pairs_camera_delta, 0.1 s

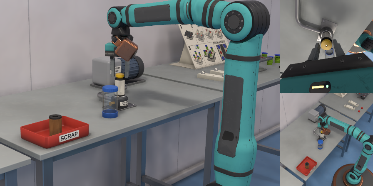R -79 -74 1838, -2 97 25, 98 7 -17, 44. Camera 530, 2 -97 -25

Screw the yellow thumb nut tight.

position x=+0 y=+0 z=+0 rotation rx=-0.7 ry=+25.3 rz=+6.5 grip=-18
